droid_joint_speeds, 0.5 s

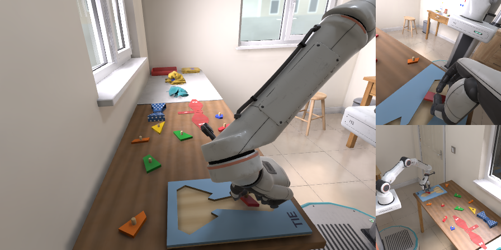R joints -26 62 67 -49 110 161, 580 147 48, 12 -33 -94, -93 -36 0, 0, tips 25 51 155, 26 78 157, 9 64 89, -15 61 80, -31 59 72. Torso joints 535. Base. Camera 726 580 476, 3 -90 -43, -100 -1 -4

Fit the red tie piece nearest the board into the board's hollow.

[0.01, 0.06, -0.07, -0.01, 0.03, -0.03, 1.00, 0.000, 0.000, 0.000, 0.000, 0.000, 0.000, 0.000, 0.000, 0.000, 0.000, 0.000, 0.000, 0.000, 0.000, 0.000, 0.000, 0.000, 0.000, 0.000]
